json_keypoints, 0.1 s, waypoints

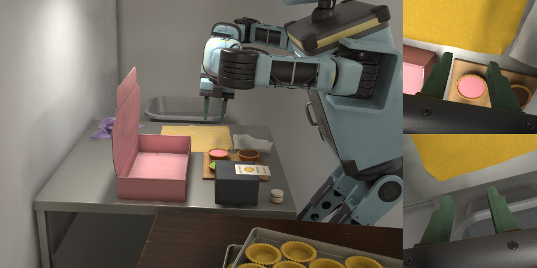R 426 -195 115, 9 -1 -100, 100 -1 9, 40. L 424 33 115, 8 0 -100, -100 2 -8, 42. Base. Camera 460 1450 580, 0 -94 -35, -100 -1 3
{"right": {"points": [415.0, -193.6, 234.1, 395.8, -194.3, 111.8, 455.9, -195.2, 117.3]}, "left": {"points": [414.5, 32.4, 234.4, 393.2, 33.2, 112.2, 455.4, 32.0, 117.3]}, "base": [0.0, 0.0, 0.000]}

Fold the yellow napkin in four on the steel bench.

{"right": {"points": [456.4, -188.1, 248.4, 428.0, -188.2, 127.3, 493.3, -189.1, 129.7]}, "left": {"points": [455.6, 31.8, 249.1, 427.6, 33.0, 128.3, 490.2, 31.8, 130.0]}, "base": [-0.4, -0.2, 0.000]}
